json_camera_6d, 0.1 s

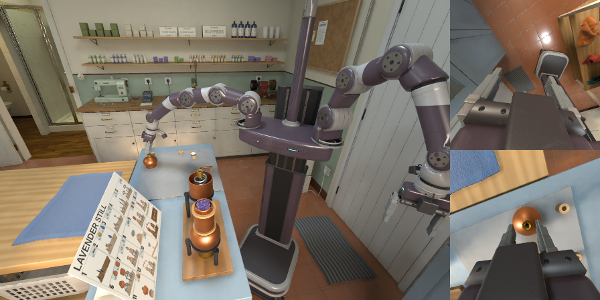R -485 -2 1276, -30 84 45, -3 -48 88, 44. L 537 214 594, -1 88 48, -86 -25 44, 94. Base. Camera 1585, 1 -88 -48
{"right": {"position": [-0.485, -0.002, 1.276], "rotation": [-0.953, -0.250, -0.170, -0.030, -0.480, 0.877], "gripper": 0.044}, "left": {"position": [0.537, 0.214, 0.594], "rotation": [-0.505, 0.412, -0.759, -0.863, -0.249, 0.439], "gripper": 0.094}, "base": [0.000, 0.000, 0.000]}

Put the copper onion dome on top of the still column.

{"right": {"position": [-0.488, 0.019, 1.288], "rotation": [-0.952, -0.253, -0.171, -0.030, -0.480, 0.877], "gripper": 0.044}, "left": {"position": [0.537, 0.214, 0.594], "rotation": [-0.505, 0.411, -0.759, -0.863, -0.249, 0.439], "gripper": 0.094}, "base": [0.000, 0.000, 0.000]}
